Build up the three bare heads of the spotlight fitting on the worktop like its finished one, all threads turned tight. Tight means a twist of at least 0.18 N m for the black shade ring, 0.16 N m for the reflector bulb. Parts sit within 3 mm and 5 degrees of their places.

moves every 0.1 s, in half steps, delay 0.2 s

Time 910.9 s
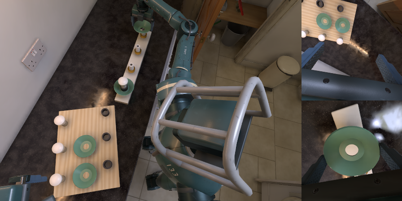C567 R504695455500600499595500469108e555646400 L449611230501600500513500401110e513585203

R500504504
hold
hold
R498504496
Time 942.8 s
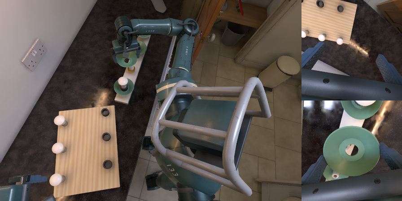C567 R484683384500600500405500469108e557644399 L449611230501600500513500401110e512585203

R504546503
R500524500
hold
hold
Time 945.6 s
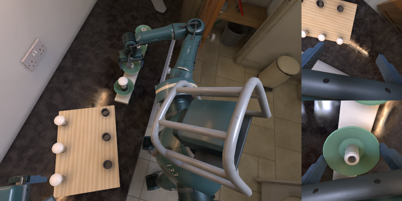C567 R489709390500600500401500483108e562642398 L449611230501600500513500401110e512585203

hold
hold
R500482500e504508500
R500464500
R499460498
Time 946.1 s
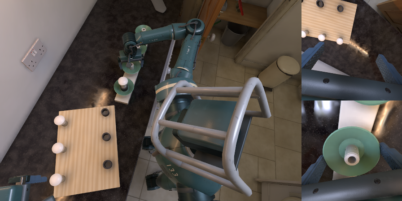C567 R489709390500600500401500483110e562642398 L449611230501600500513500401110e512585203

R499464498
R500478500
R501492502
hold
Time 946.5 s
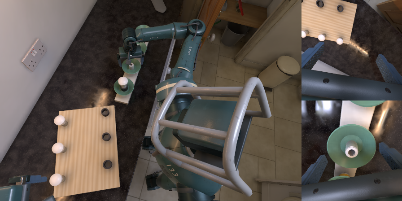C567 R488701389500600500401500483110e563643398 L449611230501600500513500401110e512585203

hold
R500488500
R499476498
R490472490500492500500
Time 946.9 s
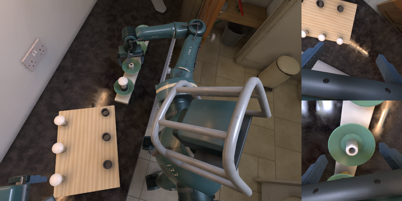C567 R489700390500600500401500483110e563643398 L449611230501600500513500401110e512585203

R479476477500482500489
R455490454500462500500
R437506430500444500485
R428514414500434500500
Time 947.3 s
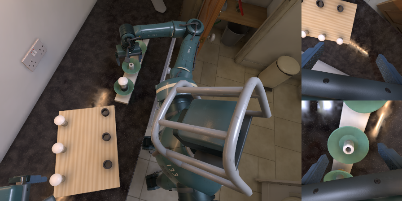C567 R485695386500600500404500473100e561643398 L449611230501600500513500401110e512585203

R430514404500430500490
R436516398499430498500
R441516396499430498490
R447514394500430500500
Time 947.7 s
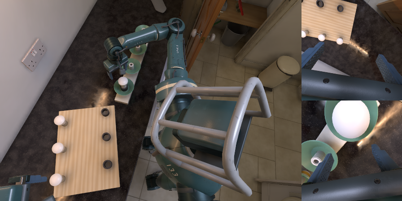C567 R471697368500600500428500431080e540646402 L449611230501600500513500401110e512585203

R453514389498428501490
R461514387498430501500
R468518387498432501492e394522455
R476528397500438500500
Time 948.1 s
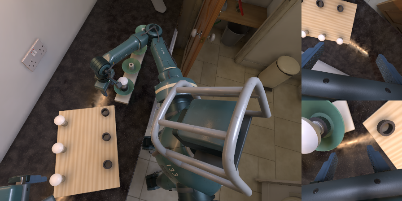C567 R461700348500600500466500406062e515653399 L449611230501600500513500401110e513585203

R484536416500448500500
R492542447500468500500
R497538479498488501500
R500524496
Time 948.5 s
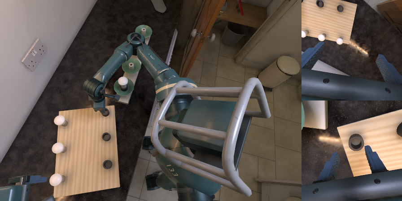C567 R456706325500600501515501401054e496659390 L449611230501600500513500401110e512585204

hold
R500502500500500500500
hold
R500502500
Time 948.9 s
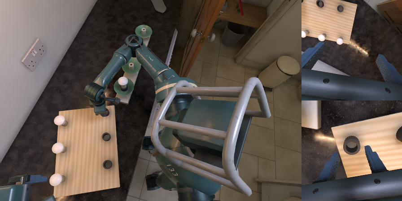C567 R455711324500600500517500401054e494661388 L449611230501600500513500401110e512585204

R500514500
R502528499
R502534499
R502536499
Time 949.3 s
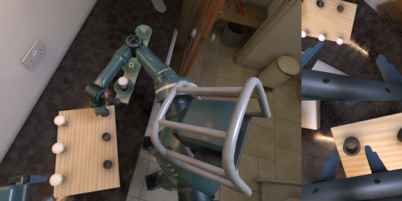C567 R456713324500600500517500402054e494661388 L449611230501600500513500401110e512585203

R500532500
R500526500
R500514500
hold
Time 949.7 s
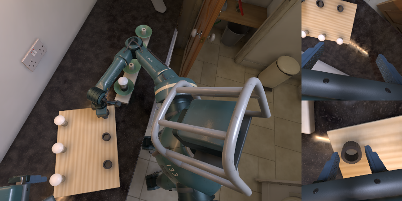C567 R456720324500600500517500401054e494664388 L449611230501600500513500401110e512585203

R500500500
R500500500500500500482
hold
hold
hold
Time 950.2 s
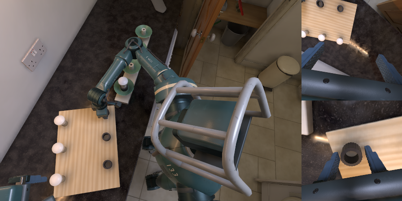C567 R456721324500600500517500401049e494664388 L449611230501600500513500401110e512585203

hold
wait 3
R501478502
R501454506500502500500
R503428521500508500500
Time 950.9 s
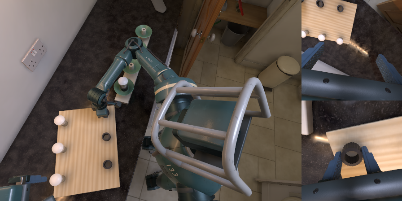C567 R456721324500600500517500401041e494664388 L449611230501600500513500401110e512585203

R509412541500516500500
R516420567500524500500
R521442589500532500500
R523466606500538500500
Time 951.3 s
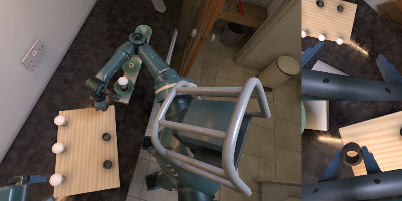C567 R457705330500600500509500400041e498659391 L449611230501600500513500401110e512585203

R527484613502540499500
R531494615502540499500
R534494616502542499500
R534494616502542499500
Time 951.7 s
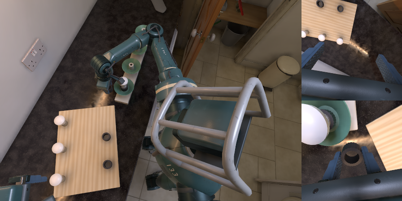C567 R462699349500600500485500401041e516653400 L449611230501600500513500401110e512585203

R535496615502540499500e591478505
R539496618502540499500e586482499
R541496617503540501500e577488495
R542496616503540501500
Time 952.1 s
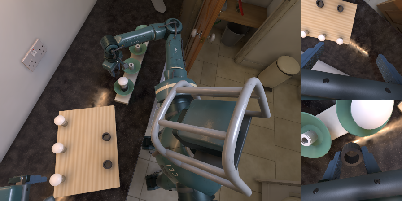C567 R469698373500600500456500410041e538647402 L449611230501600500513500401110e512585203

R546496618500540500500
R549496615500540500500
R551494615502542499500
R554494612502540499500e527496492
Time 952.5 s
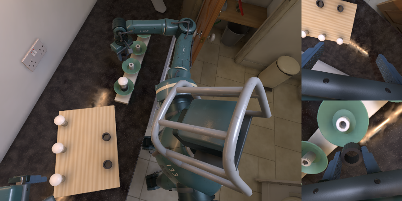C567 R479697401500600499429499430041e553644401 L449611230501600500513500401110e512585203

R556494615502540499500e526502493
R557496613503540501500
R560496611502540499500
R562496610500540500500
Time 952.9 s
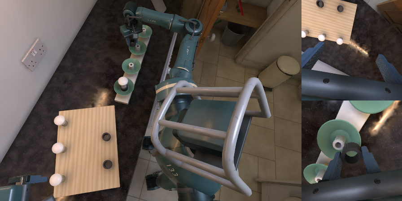C567 R490696426500600500411500455041e560643399 L449611230501600500513500401110e512585203

R563496607500540500500
R563496603502540499500e481506506
R560498593502536499500
R543508566502526499500
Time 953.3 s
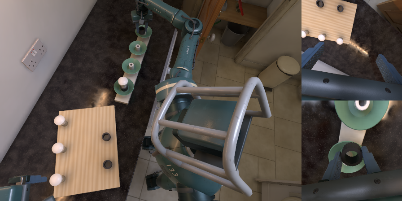C567 R502696446500600499402499479041e560642399 L449611230501600500513500401110e513585203

R525516539502516499500
R508512514
R500504504
hold
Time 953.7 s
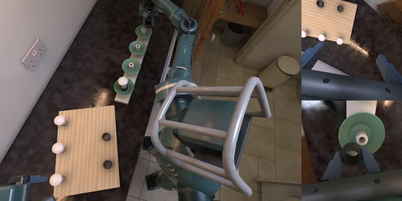C567 R511697461500600500400500500041e555644400 L449611230501600500513500401110e513585203

hold
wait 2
R483502489
R469504480
R464508481
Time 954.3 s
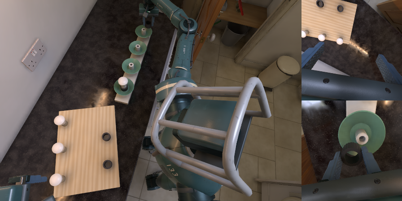C567 R512698462500600500400500500041e555644400 L449611230501600500513500401110e512585203

R473510483
R484512491
R495510496
R500512500
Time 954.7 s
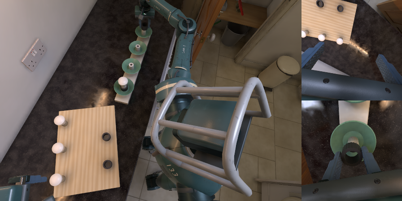C567 R506699458500600500400500500041e553644400 L449611230501600500513500401110e512585203

R500514500
hold
R500504500
hold
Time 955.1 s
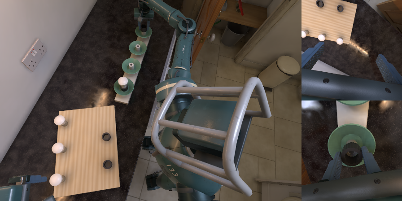C567 R505702457500600500400500500041e553644400 L449611230501600500513500401110e512585203

hold
R500514500
R500528500
R500532500
R502526499
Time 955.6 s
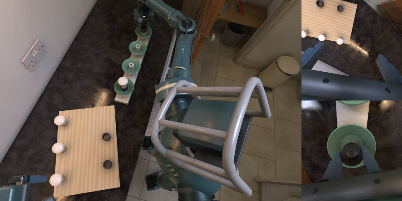C567 R505703457500600500400500500041e553644400 L449611230501600500513500401110e512585203

R502514499
R500504500
hold
hold
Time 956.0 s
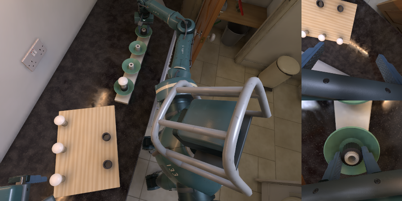C567 R505708457500600500400500500041e553645401 L449611230501600500513500401110e512585203

R500502500501546502500e501506502
R500502500501592502500
R498502501501612502500
R498502501502614504500
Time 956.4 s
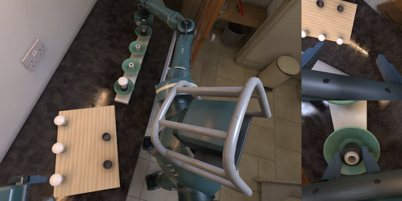C567 R505708457500600500402500522041e553646401 L449611230501600500513500401110e512585203

R498502501504614503500e502498499
R498502501504612503500
R498502501504614503500
R498502501504614503500e502498499
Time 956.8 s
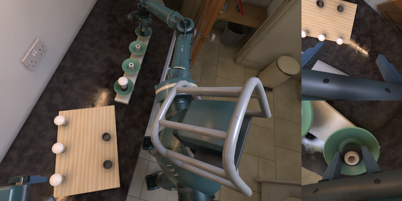C567 R505709457501600499450501586041e553645401 L449611230501600500513500401110e512585203

R498502501504614503500
R498502501505612504500
R498502501504612503500
R498502501504614503500e504496498
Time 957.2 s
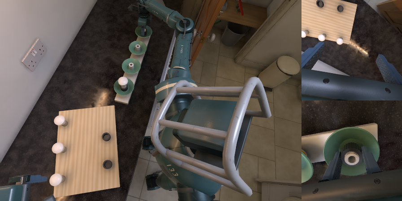C567 R505709458500600499529501596041e552644401 L449611230501600500513500401110e512585203

R500502500503612501500
R500502500503614501500
R500502500503612501500e500498500
R500502500503614501500
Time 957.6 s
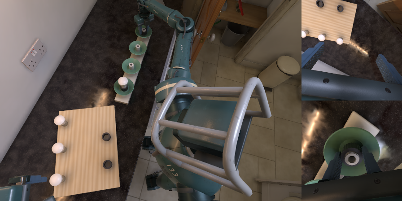C567 R505709458500600499590501543041e552643401 L449611230501600500513500401110e512585203

R500502500503614501500
R498502501502612504500
R498502501502612504500e501494497
R497502499502612504500
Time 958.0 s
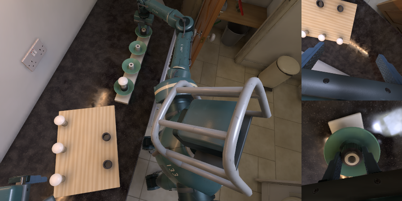C567 R505709458500600500596500472041e552642400 L449611230501600500513500401110e512585203

R497500499504614503500
R497500499504610503500e504496498
R497500499504596503500
R498500501504574503500
